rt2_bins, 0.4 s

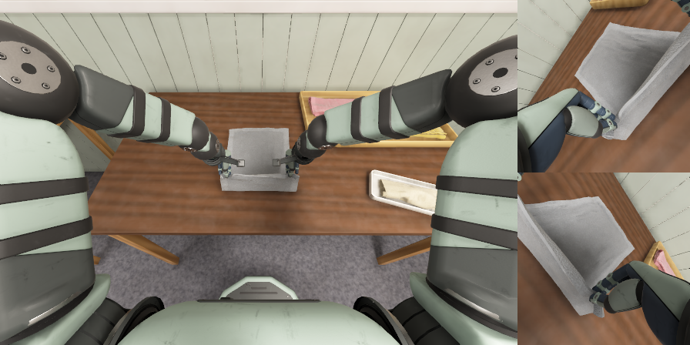R 492 -105 98, -23 0 -97, 97 10 -23, 0, tips 14 31 105, 19 43 106, 6 42 105, -10 39 102. L 487 106 99, -23 -1 -97, -97 8 23, 0, tips 13 -33 105, 18 -44 106, 1 -44 105, -10 -38 102. Base. Head 0 55. Camera 127 0 623, 57 0 -82, 0 -100 0

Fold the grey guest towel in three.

0 150 128 127 128 139 128 255 128 128 128 128 128 128 128 128 128 128 128 128 150 129 127 128 139 128 255 128 128 128 128 128 128 128 128 128 128 128 128 128 128 128 128 128
